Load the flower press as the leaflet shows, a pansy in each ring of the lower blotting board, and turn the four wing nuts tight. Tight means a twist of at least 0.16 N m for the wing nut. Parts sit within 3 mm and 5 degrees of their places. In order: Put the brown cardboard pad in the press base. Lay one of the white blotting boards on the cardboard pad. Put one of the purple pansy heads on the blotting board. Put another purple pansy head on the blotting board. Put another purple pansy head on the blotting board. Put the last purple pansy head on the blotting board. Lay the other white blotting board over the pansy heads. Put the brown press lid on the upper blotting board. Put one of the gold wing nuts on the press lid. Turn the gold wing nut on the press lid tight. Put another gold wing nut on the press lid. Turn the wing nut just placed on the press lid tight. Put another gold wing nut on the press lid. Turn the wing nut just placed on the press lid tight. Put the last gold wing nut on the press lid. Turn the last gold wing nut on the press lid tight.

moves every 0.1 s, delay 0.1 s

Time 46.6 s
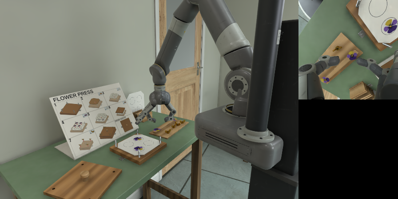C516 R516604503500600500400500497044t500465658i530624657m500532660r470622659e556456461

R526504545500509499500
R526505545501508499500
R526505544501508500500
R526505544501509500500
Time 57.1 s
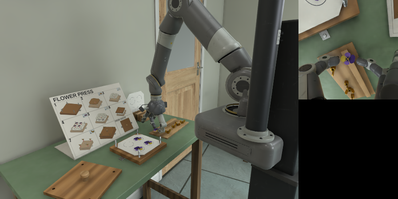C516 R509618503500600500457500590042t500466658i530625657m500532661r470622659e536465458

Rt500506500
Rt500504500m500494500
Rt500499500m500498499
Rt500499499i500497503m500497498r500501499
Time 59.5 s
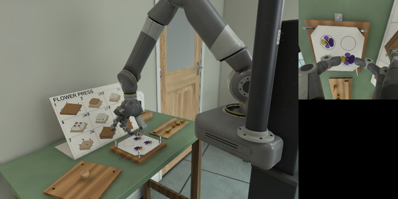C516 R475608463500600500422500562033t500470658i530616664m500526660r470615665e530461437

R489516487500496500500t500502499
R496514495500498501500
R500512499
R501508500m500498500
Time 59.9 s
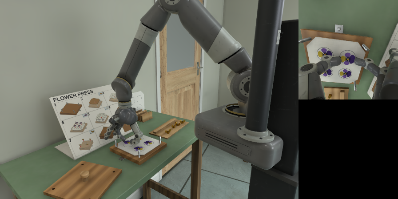C516 R472614460500600500419500559033t500470657i530616664m500526660r470615665e525465436

hold
hold
hold
R500500500
Rt500501500r500504497
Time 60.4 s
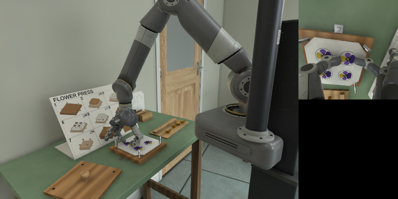C516 R472615460500600500419500559033t500470657i530616664m500526660r470615665e525465437

Rm500499500r500501499
Rt500499500m500501500r500501500
Rt500498500m500503500r500499501
Rt500496500m500504500r500499501
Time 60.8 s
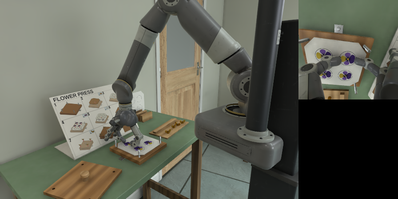C516 R472615460500600500419500559034t500470657i530616664m500527661r470616664e524465437

Rt500496500i500503498m500506500r500502498
Ri500506496r500506495
Ri500507495m500502499
Ri500505496r500505496
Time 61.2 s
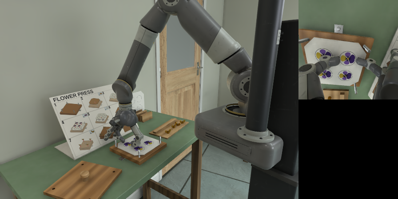C516 R472615460500600500419500559043t500466657i530622660m500532660r470618663e524465437

Ri500503497r500505496
Rr500505496
hold
R500499500i500504497
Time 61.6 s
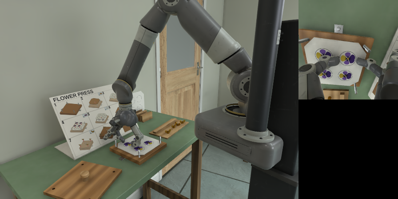C516 R472615460500600500419500559043t500466657i530621660m500532660r470623658e524465437

R500494500
R500487500i500503497
R500478500
R500471500
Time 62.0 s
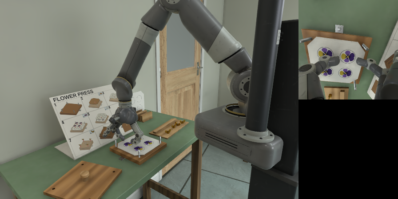C516 R472610460500600500419500559043t500466657i530625657m500532660r470624657e528462435

R500475500
R500483500
R500492501
hold
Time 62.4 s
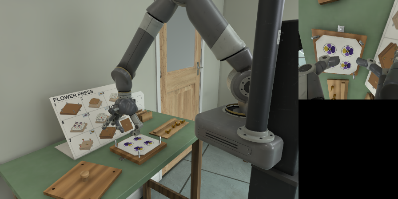C516 R472602460500600500419499559043t500466657i530625657m500532660r470625657e533458434

R500500500
hold
Rt500500501m500501501
Rt500494508i500495504m500506506r500495504
Rt500476518i500485512m500525517r500485511
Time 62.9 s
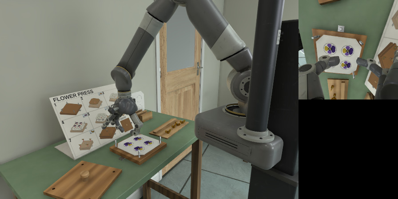C516 R472602460500600500419500559045t500465659i530624657m500533661r470624658e533459434

Rt500455519i500474517m500545518r500474517
Rt500452512i500473516m500550511r500473516
Rt500467503i500478511r500479511
Rt500484499m500515499
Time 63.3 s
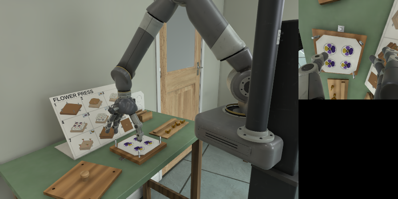C516 R472602460500600500419500559146t500417678i530596675m500586679r470596676e533459434

Rt500491497m500504499
Rt500494498
R500499500t500501499i500494501m500496500r500495501
R501494501t500511499i500487500m500488500r500487500
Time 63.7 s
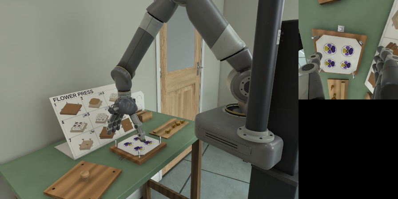C516 R472601460500600500419500559152t500409676i530589678m500589678r470590678e533459434

R503488505i500487500m500488500
R510487515t500510499i500489499m500489499r500490499
R517489524500501500500t500507500i500488500m500489500r500489500
R520489529t500506500i500488500m500489500r500488500
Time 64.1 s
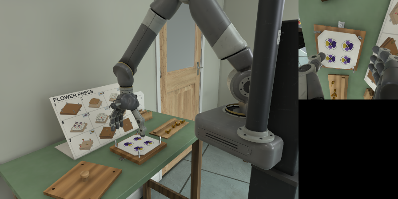C516 R476596466500600501419499559128t500422676i530573678m500573678r470575678e538456435

R520489530500501501500t500506500i500487500m500488500r500488500
R520489530t500507500i500488500m500489500r500488500
R520490529501500500500t500508500i500487500m500488500r500488500
R519489529501500500500t500508500i500487500m500488500r500488500
